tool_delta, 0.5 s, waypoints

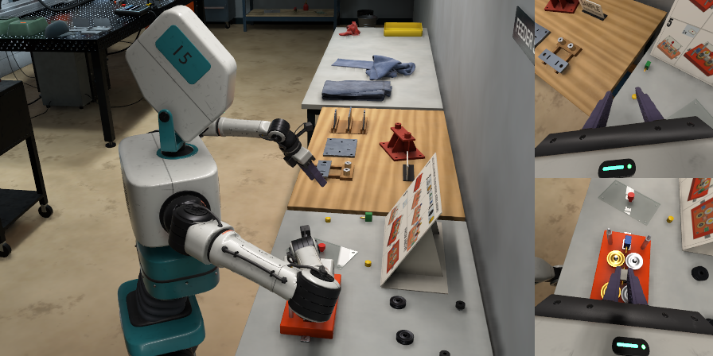R 93 997 1386, 11 83 55, 98 -1 -19, 15. L 144 898 1886, 50 82 29, 50 0 -87, 54. Base. Camera 1059, -1 43 90, 100 3 0

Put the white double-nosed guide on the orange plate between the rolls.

R497501505500500500510 L500500500
